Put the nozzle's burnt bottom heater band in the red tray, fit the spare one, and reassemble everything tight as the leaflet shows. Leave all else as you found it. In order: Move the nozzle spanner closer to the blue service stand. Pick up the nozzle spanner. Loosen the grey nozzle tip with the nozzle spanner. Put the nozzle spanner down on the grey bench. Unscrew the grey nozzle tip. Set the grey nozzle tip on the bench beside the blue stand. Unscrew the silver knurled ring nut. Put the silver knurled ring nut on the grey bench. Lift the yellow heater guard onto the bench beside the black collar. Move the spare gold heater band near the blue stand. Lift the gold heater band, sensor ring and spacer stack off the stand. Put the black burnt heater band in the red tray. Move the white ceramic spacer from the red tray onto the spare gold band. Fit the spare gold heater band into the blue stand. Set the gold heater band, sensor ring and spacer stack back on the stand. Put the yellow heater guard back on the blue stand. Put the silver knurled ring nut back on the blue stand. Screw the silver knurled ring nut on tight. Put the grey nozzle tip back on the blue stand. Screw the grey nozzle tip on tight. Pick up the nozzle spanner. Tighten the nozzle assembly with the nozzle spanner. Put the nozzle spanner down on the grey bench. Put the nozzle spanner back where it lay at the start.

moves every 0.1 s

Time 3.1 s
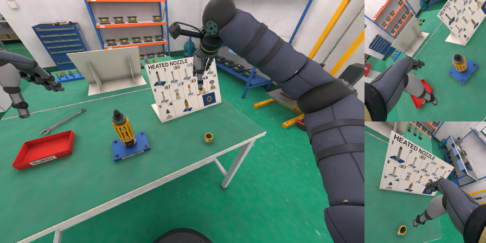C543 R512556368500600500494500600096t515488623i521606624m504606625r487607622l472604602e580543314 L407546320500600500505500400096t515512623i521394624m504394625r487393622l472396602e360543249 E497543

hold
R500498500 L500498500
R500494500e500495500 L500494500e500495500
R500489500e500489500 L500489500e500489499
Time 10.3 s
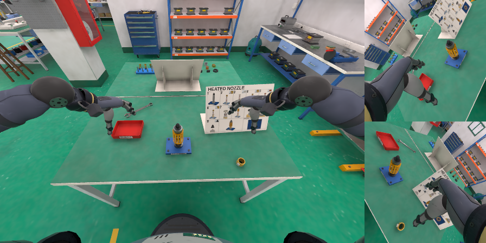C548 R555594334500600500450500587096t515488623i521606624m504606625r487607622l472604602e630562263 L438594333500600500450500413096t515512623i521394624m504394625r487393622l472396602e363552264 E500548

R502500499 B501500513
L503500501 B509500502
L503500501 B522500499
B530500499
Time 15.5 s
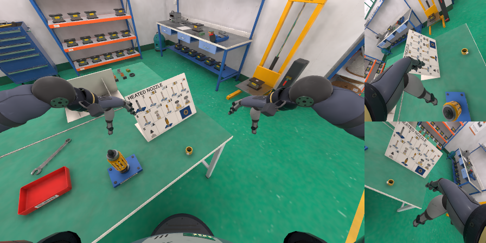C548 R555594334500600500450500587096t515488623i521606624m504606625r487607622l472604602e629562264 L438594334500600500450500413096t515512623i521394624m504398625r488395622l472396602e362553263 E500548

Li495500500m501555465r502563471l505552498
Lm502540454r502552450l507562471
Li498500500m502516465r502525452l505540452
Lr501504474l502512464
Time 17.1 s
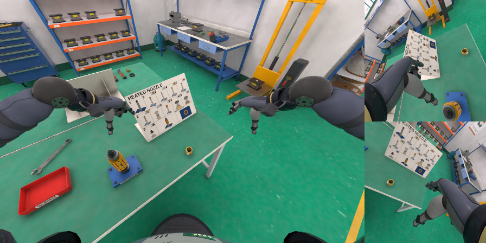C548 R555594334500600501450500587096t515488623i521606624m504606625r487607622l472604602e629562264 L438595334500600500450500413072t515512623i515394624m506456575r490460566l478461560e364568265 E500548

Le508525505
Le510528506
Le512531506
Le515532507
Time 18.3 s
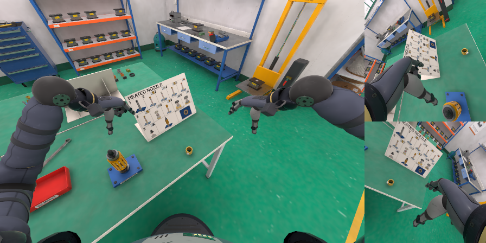C548 R555594334500600500450500587096t515488623i521606624m504606625r487607622l472604602e629562264 L438594334500600500450500413072t515512623i515394624m506456575r490460566l478461560e380597272 E500548

L475512500501490500500t500496501i500504501
L463518500501485500500t500488502i500511502
L456521500501483501500t500489501i500512501e487504463
L453523500501482501500t500489499i500513495
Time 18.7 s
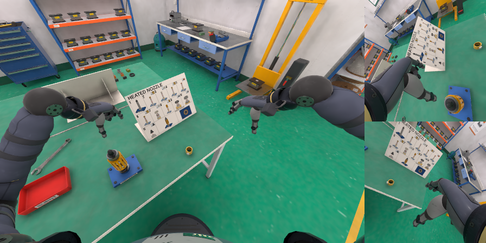C548 R555594334500600501450500587096t515488623i521606624m504606625r487607622l472604602e629562264 L424601334500600501468501405057t515502625i515405626m506456575r490460566l478461560e375598259 E500548

L453524501501481501500t500491494i500511490
L453524501501480501500t500489487i501513483
L454524501501481501500t501489484i501511487
L453524501501481501500t501490488i501510493
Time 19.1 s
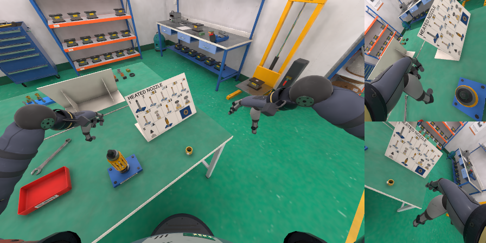C548 R555594334500600500450500587096t515488623i521606624m504606625r487607622l472604602e629562264 L403612334499600502496502400034t516488613i516423609m506456575r490460566l478461560e372600244 E500548

L453524500501481501500t500489494i500505499
L453523500501481501500t500493497i501504498m500500499r500500499l501500499
L453523501501480500500t500497499i500503500l501500500
L453524501501480501500t500498500
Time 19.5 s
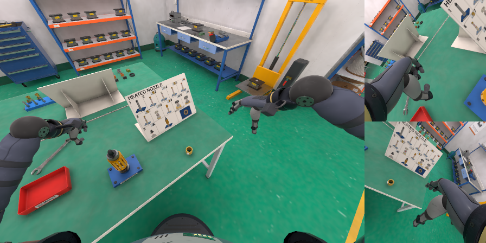C548 R555594334500600500450500587096t515488623i521606624m504606625r487607622l472604602e629562264 L383622335498600503524503403021t516478606i517429607m506456574r490460566l479461560e374603236 E500548

L453524501501481501500
L453524501501481501500t500498500m500500501
L454524501501481501500t501493498i501508497m500500499r500499499l500500499
L454524501501481501500t501499500i500501500m500500501r500499500l500500499
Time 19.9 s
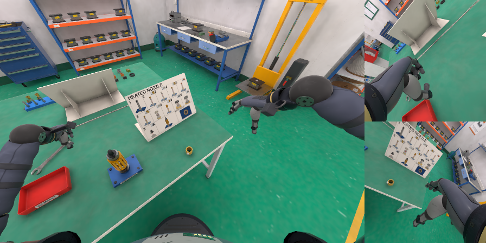C548 R555594334500600501450500587096t515488623i521606624m504606625r487607622l472604602e629562264 L363632335496600503550504414016t517475606i517432607m506456574r490460566l479461560e377607235 E500548

L453523502501481501500i500498500r500500501l500499500
L454523502501480501500m500500501r500500501l500500501
L454524502501480501500
L454524502501481501500
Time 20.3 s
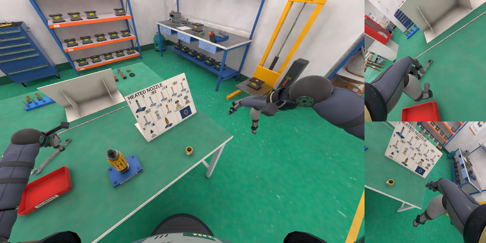C548 R555594334500600501450500587096t515488623i521606624m504606625r487607622l472604602e629562264 L342642335495600503573506432017t517476607i517430607m506456575r490460566l479461560e379609239 E500548

L454524502501481501500
L454523502501481501500
L454523502501481501500
L457521502501482501500
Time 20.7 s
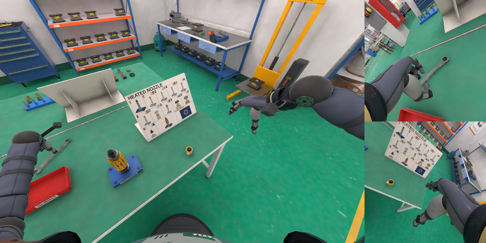C548 R555594334500600501450500587096t515488623i521606624m504606625r487607622l472604602e629562264 L322652335494600502589506455018t517476607i517430607m506456575r490460566l479461560e381609250 E500548

L462519502501484501500
L472514502501488501500
L481509502501492501500
L490504502501495501500
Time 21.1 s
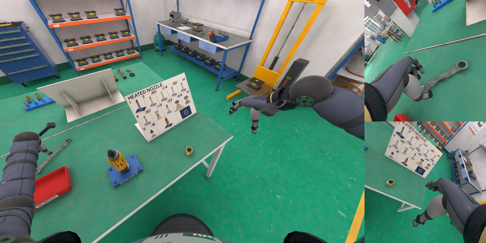C548 R555594334500600501450500587096t515488623i521606624m504606625r487607622l472604602e629562264 L309659336493600502596507472018t517476607i517430607m506456575r490460566l479461560e382606261 E500548

hold
hold
hold
hold
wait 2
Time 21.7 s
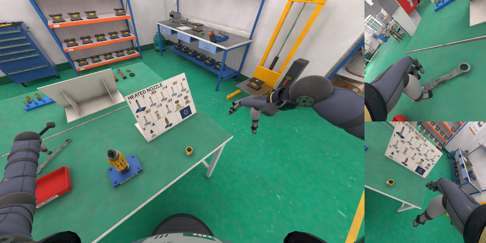C548 R555594334500600500450500587096t515488623i521606624m504606625r487607622l472604602e629562264 L308659336492600502596508474018t517476607i517430607m506456575r490460566l479461560e382606262 E500548

hold
hold
L501510500
L502519501
L503522501
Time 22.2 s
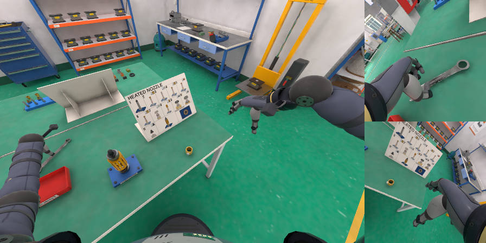C548 R555594334500600501450500587096t515488623i521606624m504606625r487607622l472604602e629562264 L309664336492600502596508474018t517476607i517430607m506456575r490460566l479461560e383606263 E500548

L503518501
L502513500
L500508500
L500506500
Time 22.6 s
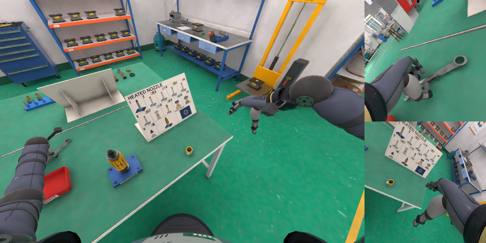C548 R555594334500600501450500587096t515488623i521606624m504606625r487607622l472604602e629562264 L309670336492600502596508474018t517476607i517430607m506456575r490460566l479461560e384607265 E500548

L500506500
L500506500
L500506500
L500506500
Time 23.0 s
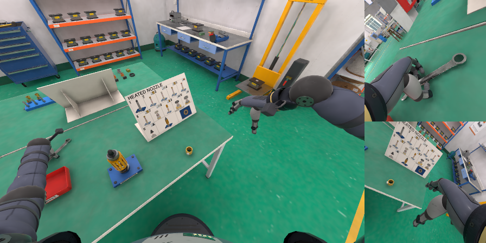C548 R555594334500600500450500587096t515488623i521606624m504606625r487607622l472604602e629562264 L309672336492600502596508474018t517476607i517430607m506456575r490460566l479461560e385606266 E500548

L500505500
hold
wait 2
L500502500
Lt500496500i500504501
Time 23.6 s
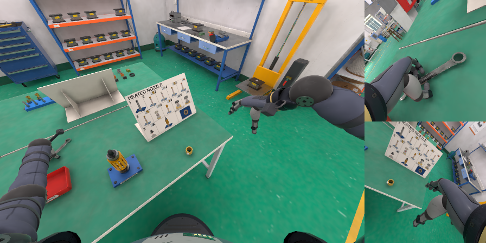C548 R555594334500600501450500587096t515488623i521606624m504606625r487607622l472604602e629562264 L309673337492600502596508474018t517476606i517430607m506456575r490460566l479461560e385606267 E500548

Lt500495500
L500502500i500505500
Li501505500
Li501505500
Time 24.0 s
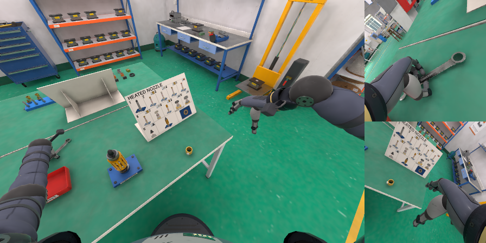C548 R555594334500600501450500587096t515488623i521606624m504606625r487607622l472604602e629562264 L309673337492600502596508474010t517471606i518436608m506456575r490460566l479461560e385606268 E500548

Lt501499501i501505500
Lt500497501
Lt501500500i500502499
Lt501497498i501505497m500500498r500500498l500500498
Lt501493496i501508495m500500497r500500497l501500497
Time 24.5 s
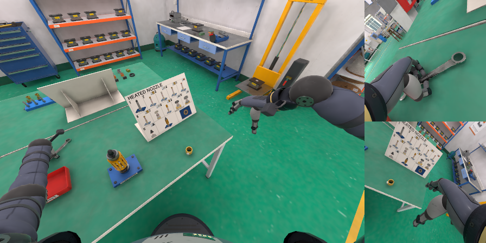C548 R555594334500600501450500587096t515488623i521606624m504606625r487607622l472604602e629562264 L309673337492600502596508474008t518470606i518439608m506456574r490460566l479461560e385606268 E500548

Lt500492497i501509496m500500497r500500497
Lt500492497i501510496m500500497r500500497l501499497
Lm500500497r500500497
Lm500500497r500500497l500500498
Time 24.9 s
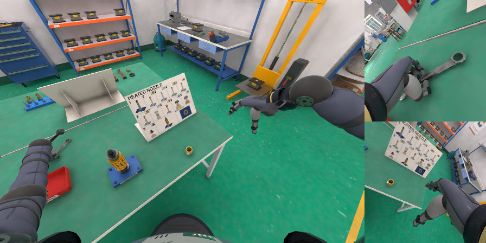C548 R555594334500600501450500587096t515488623i521606624m504606625r487607622l472604602e629562264 L309673337492600502596508474006t517468606i518440608m507456570r490460562l479460556e385606268 E500548

Li502510495m500500497r500500497l500500498
L500499500
L500496500m500500497r500499497l500499498
L499492500
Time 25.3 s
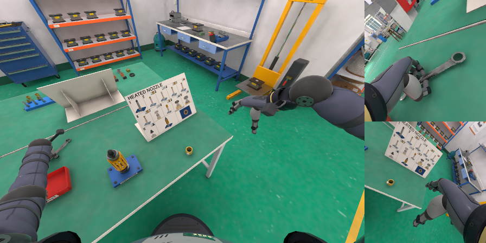C548 R555594334500600500450500587096t515488623i521606624m504606625r487607622l472604602e629562264 L310673336493600502596508474005t517468606i518439608m507456567r490460559l479460553e385606267 E500548

L499489500t500495498i501508496m500500497l500499498
L500487500t500498498i501505497m500499499r499498499l500499499
L501487499t500499499m500500501r499499501l500500501
L500488499
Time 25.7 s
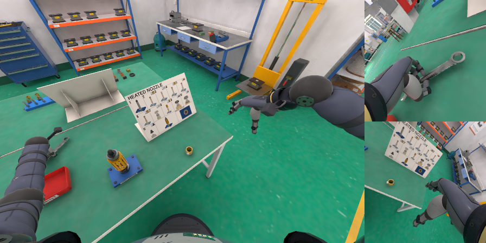C548 R555594334500600500450500587096t515488623i521606624m504606625r487607622l472604602e629562264 L310668336492600502596508474006t518468607i518439608m507455565r490458557l478459552e384607264 E500548

L499490500t500498498i501505498m500501503r500501503l501501502
L499493500
L500497500i501505498l501500501
hold
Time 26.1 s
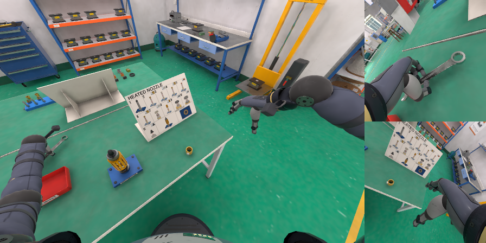C548 R555594334500600500450500587096t515488623i521606624m504606625r487607622l472604602e629562264 L309666336492600502596508474006t518469607i518439608m507456567r490459560l479460554e384607264 E500548

Lm500500501l500500501
Lt499498498r500500501
hold
hold
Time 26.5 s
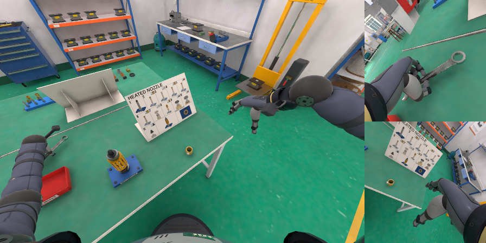C548 R555594334500600500450500587096t515488623i521606624m504606625r487607622l472604602e629562264 L309666336492600502596508474006t518469607i518439608m507457568r490459561l478460555e384607264 E500548

hold
hold
Lt500497497e505503504
Le510506507
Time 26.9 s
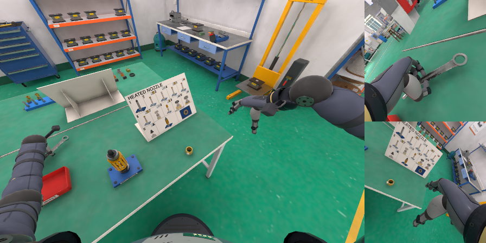C548 R555594334500600501450500587096t515488623i521606624m504606625r487607622l472604602e630562264 L309666336492600502596508474006t517469607i518440608m507457568r490459561l478460555e384607264 E500548

Lt500495497i501506498m500500499r500500499l501500499e511507508
Le511506508
Lt500494496i501507497m500499498r500499498l500499498
hold
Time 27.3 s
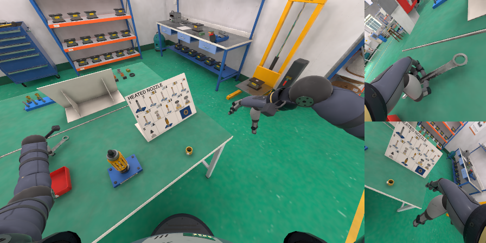C548 R555594334500600500450500587096t515488623i521606624m504606625r487607622l472604602e629562264 L309666336493600502596508474006t517469607i518440608m507456567r490459560l479460554e388610267 E500548

Lt500493495i501508496m500499498r500499498l500499498
hold
Lt501491494i502509495m500500498r500499498
hold
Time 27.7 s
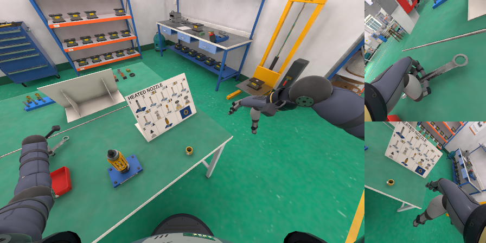C548 R555594334500600500450500587096t515488623i521606624m504606625r487607622l472604602e629562264 L309666336492600502596508474006t517468607i518440608m507455565r490458558l478459552e388610267 E500548

L500489500500501500500
L501476499500503500500
L503468497500504500500i500508497m500499499r500500499l500500499
L506468495500505500500
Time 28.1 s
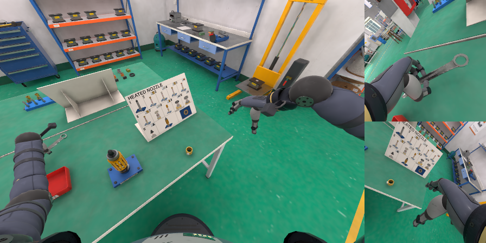C548 R555594334500600500450500587096t515488623i521606624m504606625r487607622l472604602e630562264 L310658336492600502595508470006t517468607i519440607m507455564r490457557l478458552e388610264 E500548

L510473492500507500500
L515480488500508499500
L520487483500510499500
L525492480500512500500
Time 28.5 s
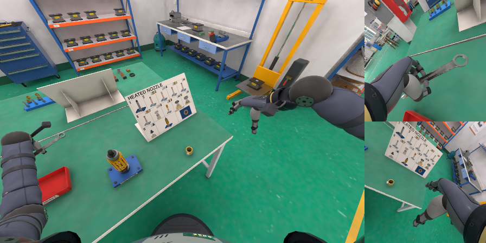C548 R555594334500600500450500587096t515488623i521606624m504606625r487607622l472604602e629562264 L316649331493600504591508459006t517468607i518440608m507454563r490457556l478459551e388615254 E500548

L529497477499513500500
L530499476499513499500
L530500476500513499500
L531500475500514499500
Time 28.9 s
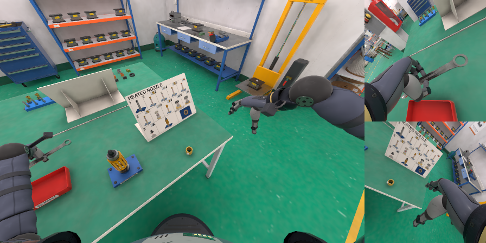C548 R555594334500600500450500587096t515488623i521606624m504606625r487607622l472604602e629562264 L328648321493600504582508443006t517468607i518440608m507454563r490457556l478459551e391620237 E500548

L531500475500514500500
L530500475500513499500
L530501475500513499500
L530500475500514499500
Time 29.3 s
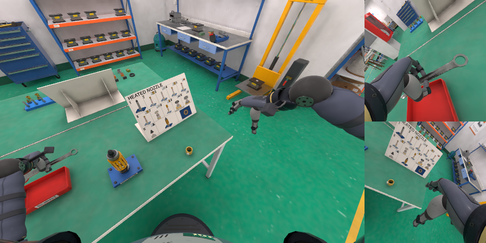C548 R555594334500600500450500587096t515488623i521606624m504606625r487607622l472604602e629562264 L341648311494600506569508428006t517468607i518440608m507454563r490457556l478459551e396622221 E500548

L531500476500514499500
L530500476500513500500
L530500475500513500500
L530500475500514499500
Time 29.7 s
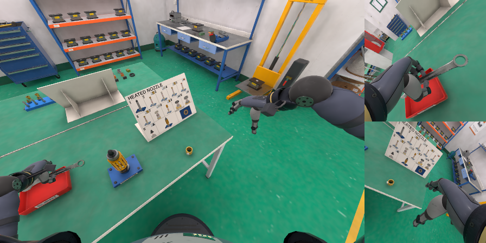C548 R555594334500600500450500587096t515488623i521606624m504606625r487607622l472604602e629562264 L354648300495600507553508415006t517468607i518440608m507454563r490457556l478459551e401620206 E500548

L530500476500514499500
L531500476500513499500
L530500475500513500500
L530500475500513500500t501491493i501507498e515487470
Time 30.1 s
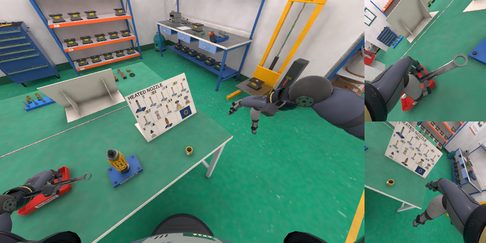C548 R555594334500600500450500587096t515488623i521606624m504606625r487607622l472604602e629562264 L367648290497600507535508407006t517468607i518440608m507454563r490457556l478459551e407615191 E500548

L530500476500513499500e514485471
L530499476500514499500e513482472
L530499476500514500500e512479472
L530501476499513500500e517482475
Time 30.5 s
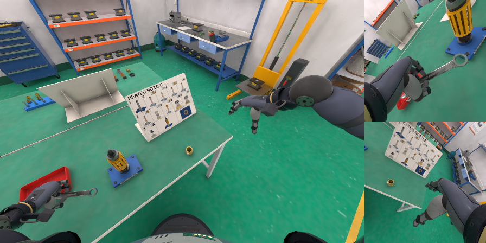C548 R555594334500600500450500587096t515488623i521606624m504606625r487607622l472604602e629562264 L380648280498600508516508402006t517468607i518440609m507454563r490457556l478459551e413608179 E500548

L527505479499512499500e518487481
L522510482500511499500
L515519488500509500500
L509527492500506500500
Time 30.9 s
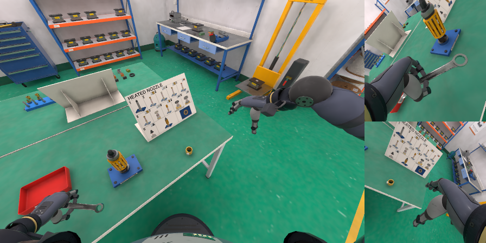C548 R555594334500600501450500587096t515488623i521606624m504606625r487607622l472604602e629562264 L390653272499600508500508400006t517468607i518440609m507454563r490457556l478459551e419603172 E500548

L504531496500504499500
L501532499500503499500
L500526501500502500500
L500518500
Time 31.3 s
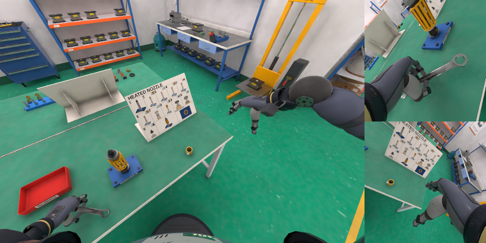C548 R555594334500600500450500587096t515488623i521606624m504606625r487607622l472604602e629562264 L391666271501600508495508400006t517468607i518440609m507454563r490457556l478459551e420605173 E500548

L500513499500501500500
L500511499
L500510500
L500511501t501491495
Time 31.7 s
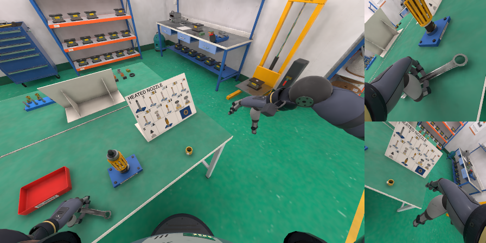C548 R555594334500600501450500587096t515488623i521606624m504606625r487607622l472604602e629562264 L391671271501600508494508400006t517468607i518440609m507454563r490457556l478459551e420606174 E500548

L500508500t500496497i500503499e504505503
Lt500501501i500501499
Lt500503501i500500498
Lt500505502i500499499
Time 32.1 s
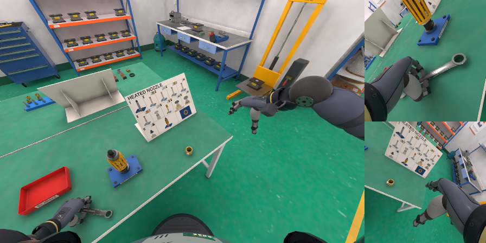C548 R555595334500600500450500587096t515488623i521606624m504606625r487607622l472604602e629562264 L391673271501600508494508400008t517468606i518437609m507454563r490457556l478459551e420607175 E500548

Lt500506502i500497499
L500500500t500507500i499492499m500501504r500502502l501501502
Lm500501506r500501504l500501503
Lt500504499i499496499m500500506r500501503l501503504
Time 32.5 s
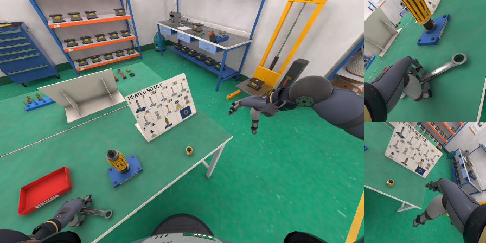C548 R555594334500600500450500587096t515488623i521606624m504606625r487607622l472604602e629562264 L391673271501600508494508400018t517476607i517430608m507455567r490459558l478459553e421607175 E500548

Lt500501500m500500506r500501506l500501505
Lt500499500i500501500m500501505
L500490500r500501504l500499503
L500476499r500500502
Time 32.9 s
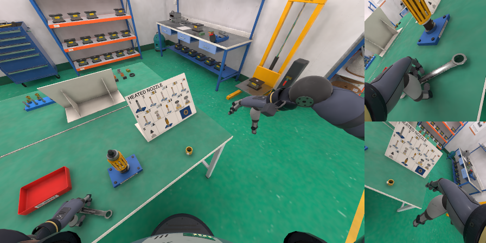C548 R555594334500600500450500587096t515488623i521606624m504606625r487607622l472604602e629562264 L391672271501600508494508400018t517476607i517430608m507456573r490460564l478460558e421607175 E500548

L499463501r500500502l501500501
L499455505500501500500e492493497
L499451510499503500500l500501501e493503505
L499449513499503500500m500500501e485504509
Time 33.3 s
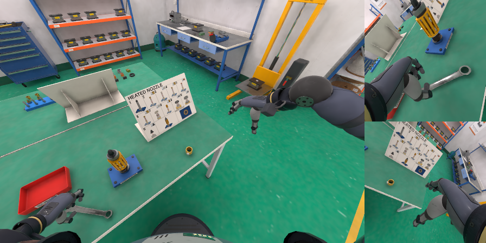C548 R555594334500600501450500587096t515488623i521606624m504606625r487607622l472604602e629562264 L391654273500600507492507401017t517476607i517430608m507456574r490460566l479461559e418605174 E500548

L499449515499503500500e474499510
L499449516499503500500e473505516
L499449516500503500500e472507522
L499449515500503499500e465501523
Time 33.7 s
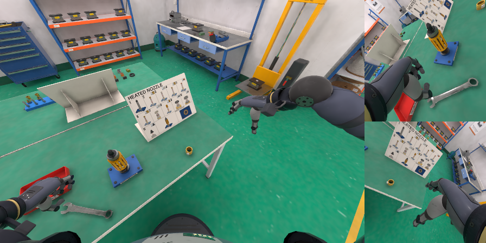C548 R555594334500600501450500587096t515488623i521606624m504606625r487607622l472604602e629562264 L390631280500600507488507401017t517476607i517430608m506456575r490460566l478461560e407606180 E500548

L499449515499503499500
L498448516499503500500
L499450516500503500500
L502453517500503500500
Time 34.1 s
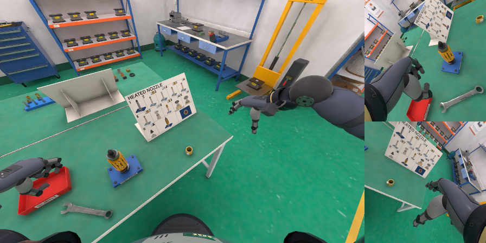C548 R555594334500600501450500587096t515488623i521606624m504606625r487607622l472604602e629562264 L390609286501600506484506402017t517476607i517430608m506456575r490460566l478461560e389601191 E500548

L509461520499504500500
L516470525499505500500
L524481530499506500500
L532491533499507500500
